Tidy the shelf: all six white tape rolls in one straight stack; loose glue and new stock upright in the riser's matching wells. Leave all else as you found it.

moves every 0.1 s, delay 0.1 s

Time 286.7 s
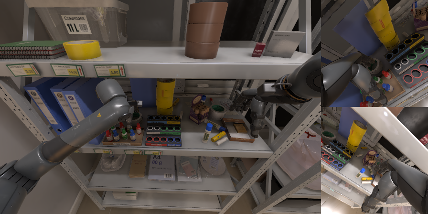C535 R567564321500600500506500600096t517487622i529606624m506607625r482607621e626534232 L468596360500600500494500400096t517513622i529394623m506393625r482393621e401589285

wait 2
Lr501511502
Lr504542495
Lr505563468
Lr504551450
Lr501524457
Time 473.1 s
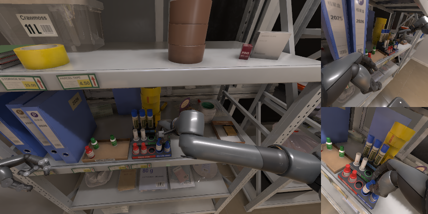C535 R502609338477597497470496595006t516534623i525561625m506553624r486543556e605577283 L398608296566571475464501407035t517479624i526428625m506427625r487460566e388593205

R499502500502500497500
R500503500
R500505500
R500507500
R500508500
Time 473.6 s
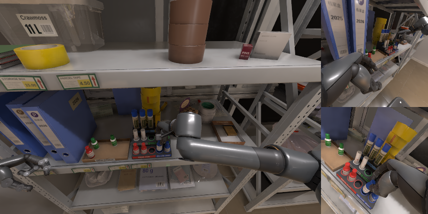C535 R502611339482598500470495595006t516534623i525561625m506553624r486543556e604577284 L398608296566571475464501407035t517479624i526428625m506427625r487460566e388593205

R500508500
R500508500
R500507499
R500505499
hold
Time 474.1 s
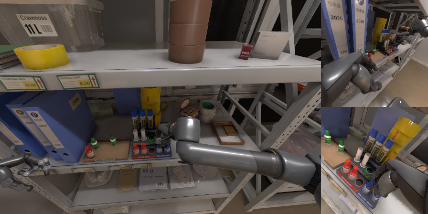C535 R502615339482598500470495595006t516534623i525561625m506553624r486543556e604579283 L398608296566571475464501407035t517479624i526428625m506427625r487460566e388593205

hold
Rt502507498i499493498m500501500
Rt501503499i500498499
Rt500499500i500501500
Rt500499500i500501500m500501500
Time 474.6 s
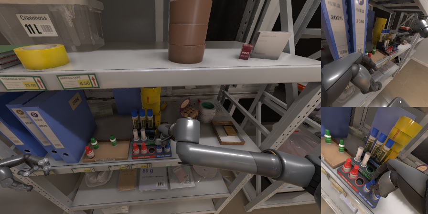C535 R502615338482598500470495595007t517534623i525562625m506553624r486543556e604580283 L398608296566571475464501407035t517479624i526428625m506427625r487460566e388593205

Rt500498500i500501500m500502500
Rt500497500i500502500m500503500
Rt500496500i500504500m500505501
Rt500497500i500503500m500505501r500500501
Rt500499500i500500499m500507500r500498504
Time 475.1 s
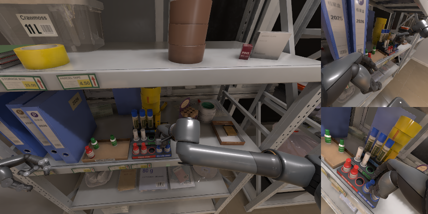C535 R502615338482598500470495595015t516530623i525566625m506557624r486543556e604580283 L398608296566571475464501407035t517479624i526428625m506427625r487460566e388593205

Rm500506500r500497506
R500498500i500499500r500498507
R500492500r500500506
R499484500t500496500i500503500m500504500r500500504
R491477496499502502500t500493500i501506500m500507500e496491508
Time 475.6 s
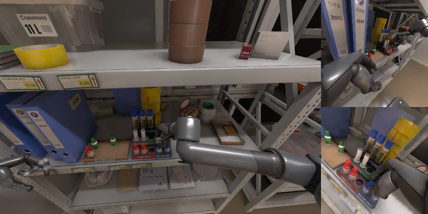C535 R502613339482598500470494595019t516529623i525565625m506564624r487540565e604579283 L398608296566571475464501407035t517479624i526428625m506427625r487460566e388593205

R480474493498505504500r500500501e487493514
R468477490496506506500r500500501e476500519
R458482490496507508500e468505521
R453485494497507509500e463505521
R452487499497505508500
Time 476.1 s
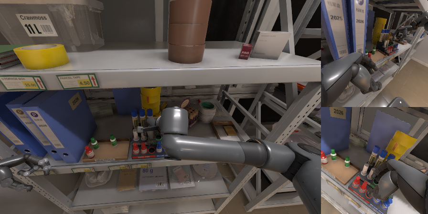C535 R486601334471596497480497598032t516523623i526571625m506571624r487540567e594578291 L398608297566571475464501407035t517479624i526428625m506427625r487460566e388593205

R453493505498504508500
R453500510498505508500
R456509516498505508500
R459516520499505508500e467509505
R467519519499505508500
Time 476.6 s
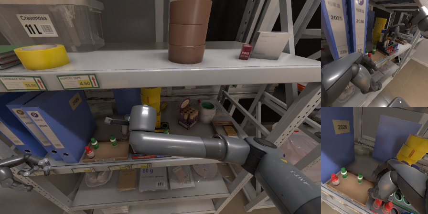C535 R461601340457590496490500599032t516522623i526571625m506571624r487540567e572581299 L398608297566571475464501407035t517479624i526428625m506427625r487460566e388593205

R476518516498505508500
R487512510499504505500
R496505505500502502500
R500501501
hold
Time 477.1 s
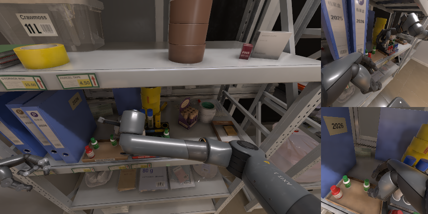C535 R451607346450586497496501600032t516522623i526571625m506571624r487540567e563585299 L398608296566571475464501407035t517479624i526428625m506427625r487460566e388593205

hold
hold
R490504506
R480509511
R480515511
R487518507
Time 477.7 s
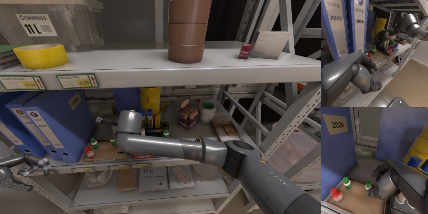C535 R447609348450586497496501600032t516522623i526571625m506571624r487540567e558585300 L398608297566571475464501407035t517479624i526428625m506427625r487460566e388593206

R495516503
R500512500e500503498
R502506499e502501499
R501502500e501500500
hold
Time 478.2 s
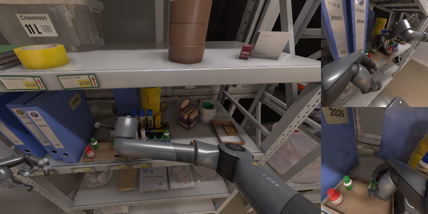C535 R444616350450586497496501600032t516522623i526571625m506571624r487540567e555587299 L398608297566571475464501407035t517479624i526428625m506427625r487460566e388593205

Rt500502500i500497500m500498500
Rt500504500i500495500m500495500
Rt500504500i500495500
Rt500504500i500495500m500495500
Rt500503500i500495500m500495500
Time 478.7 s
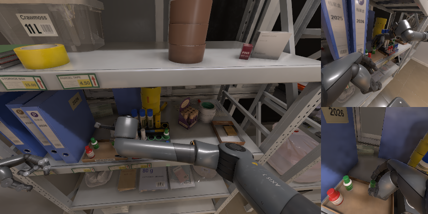C535 R444616350450586497496501600025t516526623i525567625m506567624r487540567e555587299 L398608296566571475464501407035t517479624i526428625m506427625r487460566e388593205

Rt500503500i499495500m500495500
Rt500503500i499495500m500495500
Rt500503500i499494500m500495500
Rt500504500i499494500m500495500
Rt500499500i500499499m500495500
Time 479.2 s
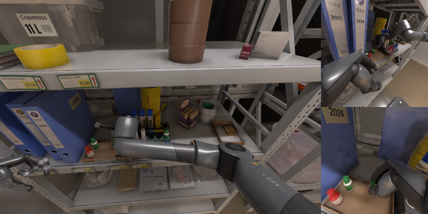C535 R444616350450586497496501600014t516530623i525560625m506560625r487540567e555587299 L398608296566571475464501407035t517479624i526428625m506427625r487460566e388593205

Ri500500499m500495500
Rt501503499i500496499m500499499
Rt501511498i499493499m500498498r500500498
Rt501512497r500500497
Rt501512498i499493498m500497499
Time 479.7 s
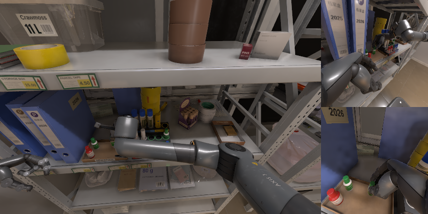C535 R444616350450586497496501600011t517530623i524557625m506556624r487540566e555587299 L398608296566571475464501407035t517479624i526428625m506427625r487460566e388593205

R501495500t502512497i499492497m500496498r500500497
R500489500r500500497
R500485500i499491497m500495498r500500497
R500485499r500500497
R500490500t502512497r500500497
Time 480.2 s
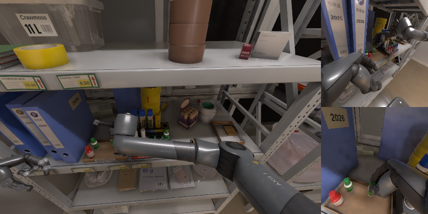C535 R444612350450586497496501600009t516531623i524557625m506556624r487540561e555585299 L398608296566571475464501407035t517479624i526428625m506427625r487460566e388593205

hold
Rt502513496r500501498
hold
R501498499i499490496m500495497r500501499
R502487496500502500500t503513496r500501499
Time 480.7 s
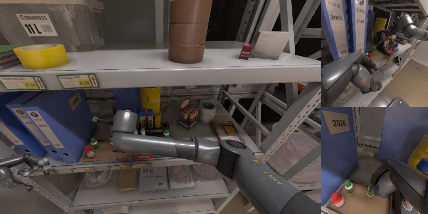C535 R444610350450586497496501600009t516531623i524557625m506556625r487541558e555584300 L398608296566571475464501407035t517479624i526428625m506427625r487460566e388593205

R505477492499504500500t503514496m500494497r500501499
R513475480498508500500r500501499e506493503
R521478470497512499500t503515496m500495498
R530485466497513498500i499489496
R536491467497512498500
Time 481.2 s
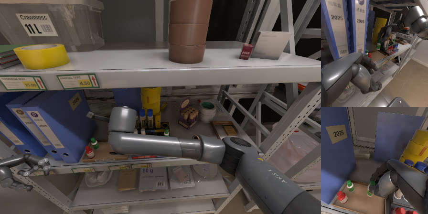C535 R449600342450586501508504600009t516531623i524557625m506556624r486543557e558583300 L398608296566571475464501407035t517479624i526428625m506427625r487460566e389593205

R541494472497510498500
R544495479498509498500e528506494
R547496486499508498500e532503493
R548495491499508498500e534502491
R549496499500508498500e533503488
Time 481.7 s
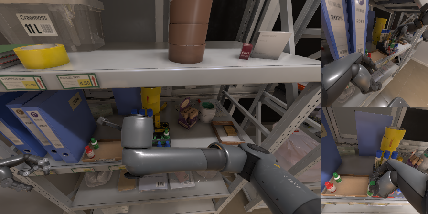C535 R471596329453588507526506596009t516531623i524557625m506556624r486543556e571587297 L398608296566571475464501407035t517479624i526428625m506427625r487460566e388593205

R547497508501509498500e531501488
R537499522501513499500
R525502534502515500500
R511506540502516500500
R501510539502516500500
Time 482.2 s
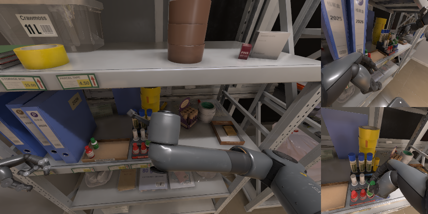C535 R492595337457588518546504589009t516531623i524557625m506556624r486543556e584587293 L398608297566571475464501407035t517479624i526428625m506427625r487460566e388593206

R496513528502511500500
R497514516502507500500e492500503
R499509507
R500504502
hold
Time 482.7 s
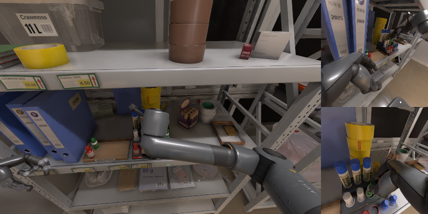C535 R492601350461588528561502579009t516531623i524557625m506555624r486543556e579587295 L398608296566571475464501407035t517479624i526428625m506427625r487460566e389593205

hold
hold
R499500499500500497500
R499500499500500495500
R499500500500500494500
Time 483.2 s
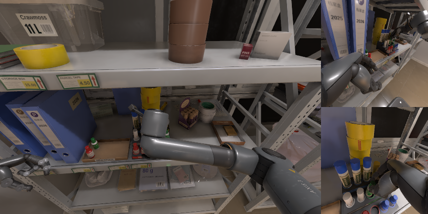C535 R492602350462588528561501579009t516531623i524557625m506555624r486543556e578587295 L398608296566571475464501407035t517479624i526428625m506427625r487460566e388593205

R499501500499500494500
R499502500499500496500
R500503500500500498500
R500504500
R500506500
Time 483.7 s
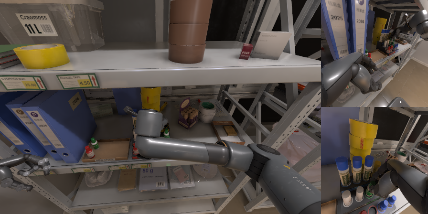C535 R492603350470591527561496579009t516531623i524557625m506555624r486543556e576586297 L398608296566571475464501407035t517479624i526428625m506427625r487460566e389593205

R500508499
R500509499
R500508500
R501508500
R501505500
